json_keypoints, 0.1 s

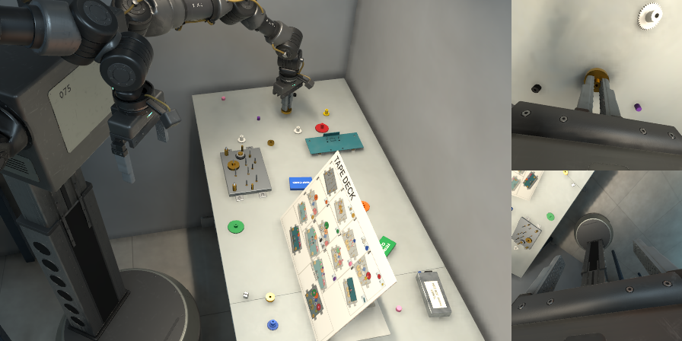R 365 -130 554, 0 0 -100, 0 -100 0, 110. L 347 732 35, 0 0 -100, -36 -93 0, 11. Base. Camera 825 -687 1231, -27 64 -72, 92 40 1
{"right": {"points": [364.9, -129.8, 673.8, 365.0, -64.8, 553.8, 364.8, -194.8, 553.8]}, "left": {"points": [346.8, 732.1, 154.9, 341.3, 717.5, 34.9, 352.3, 746.3, 34.8]}, "base": [0.0, 0.0, 0.000]}

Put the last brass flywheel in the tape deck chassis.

{"right": {"points": [364.2, -130.3, 674.0, 364.3, -65.3, 554.0, 364.2, -195.3, 554.0]}, "left": {"points": [344.4, 708.8, 187.7, 340.9, 699.1, 67.7, 348.0, 717.8, 67.6]}, "base": [0.2, 0.0, 0.000]}
